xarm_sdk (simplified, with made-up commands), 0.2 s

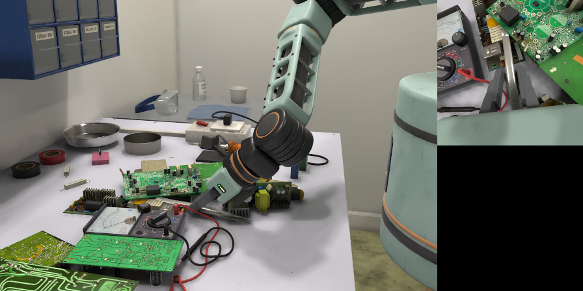R 475 175 9, 69 23 -69, 31 -95 0, 22. Camera -27 751 388, 57 -76 -31, -80 -60 0
arm.set_servo_cartesian([475.0, 175.1, 8.7, -179.6, -46.6, 17.8])
arm.set_gripper_position(233)

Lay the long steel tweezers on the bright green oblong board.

arm.set_servo_cartesian([474.1, 174.3, 6.3, -179.6, -46.6, 17.8])
